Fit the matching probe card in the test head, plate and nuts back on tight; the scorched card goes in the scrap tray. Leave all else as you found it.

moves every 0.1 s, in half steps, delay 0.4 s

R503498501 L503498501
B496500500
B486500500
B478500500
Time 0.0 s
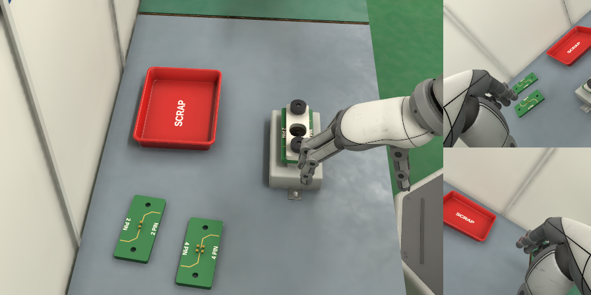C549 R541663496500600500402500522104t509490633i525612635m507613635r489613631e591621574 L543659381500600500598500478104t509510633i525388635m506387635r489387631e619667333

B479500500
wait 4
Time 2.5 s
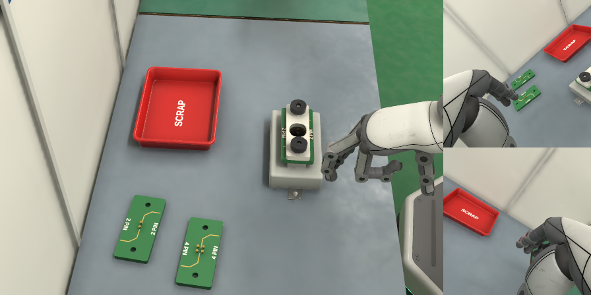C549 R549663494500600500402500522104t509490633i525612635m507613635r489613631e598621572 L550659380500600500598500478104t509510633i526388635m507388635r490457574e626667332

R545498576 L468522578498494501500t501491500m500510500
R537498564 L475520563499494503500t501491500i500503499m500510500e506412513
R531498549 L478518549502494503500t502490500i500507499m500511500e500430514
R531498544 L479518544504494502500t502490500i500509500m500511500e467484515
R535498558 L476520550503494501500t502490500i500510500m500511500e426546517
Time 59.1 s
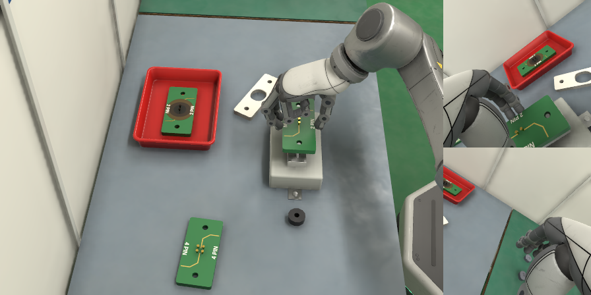C549 R570663531500600500402500522104t509490633i525612635m507613635r489613631e623624607 L532697439499600500600501493052t513486634i526418635m507418635r488453560e589658354

hold
hold
L503498501
Lt501491499i499504499m500504499
Lt500497500i500501500m500502500
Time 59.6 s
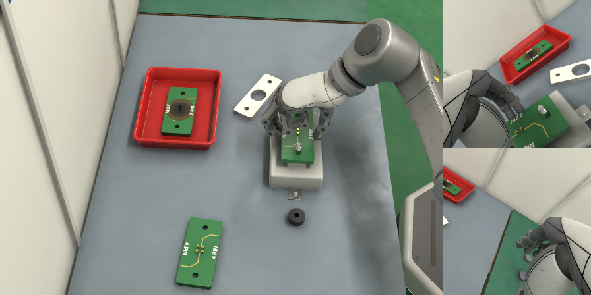C549 R570663531500600500402500522104t509490633i525612635m507613635r489613631e623624607 L532702439499600500600501493052t513486634i526418635m507418635r488453560e589661353

Lt500501500i500499500m500499500
L503496501
L503492501t500501500i500499500m500499500
L501476502t500501500i500499500m500499500
L501458502t500503500i500497500m500497500
L501442504500502500500i500494500m500494500r500501503
L500438510500506500500t500501500m500494500r501503507
L492454527500512500500t500499500r501503507
L485474545500516500500r500502507
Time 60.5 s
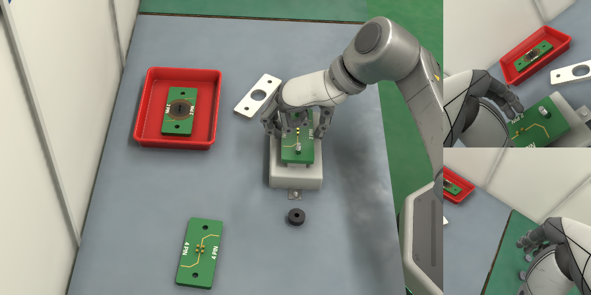C549 R570663530500600500402500522104t509490633i525612635m507613635r489613631e623624607 L531699439499600501600501493056t512488634i526416635m507416636r488453560e589659353

L473490570500524500500m499500500
L468496590500532500500t500499500r500500503e442514564
L464498600500536500500e441514572
L468498598501536502500e446516574
L472502583501532502500e459514560
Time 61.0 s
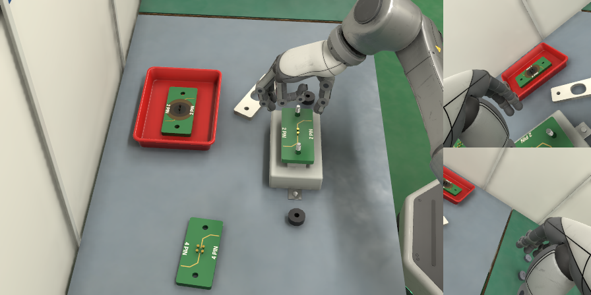C549 R570663531500600500402500522104t509490633i525612635m507613635r489613631e623624607 L529689446499600501599501484063t512489634i526411635m507410636r489457569e583657360

L478508564501524502500e470514548
L484518547501518502500e478520535
L489530534501514502500
L493544522501510502500
L496554512501506502500
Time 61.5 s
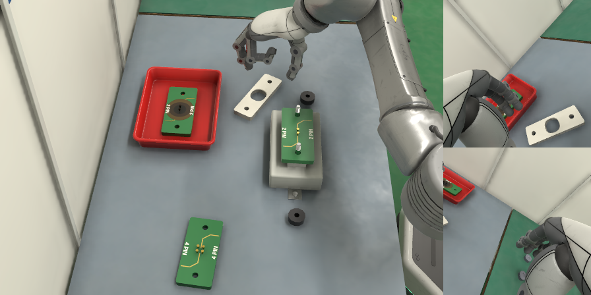C549 R570663531500600500402500522104t509490633i525612635m507613635r489613631e623624607 L520689470500600500589500455062t512488634i526411635m507410636r489457571e571659376

L501552504
L503544501
L503524501
hold
hold
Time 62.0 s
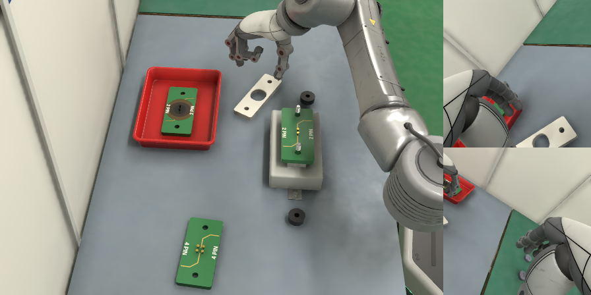C549 R570663531500600500402500522104t509490633i525612635m507613635r489613631e623624607 L517700477500600500584500446062t512488634i526411635m507410636r489457571e569667380

hold
hold
L502498499
L501498497
hold
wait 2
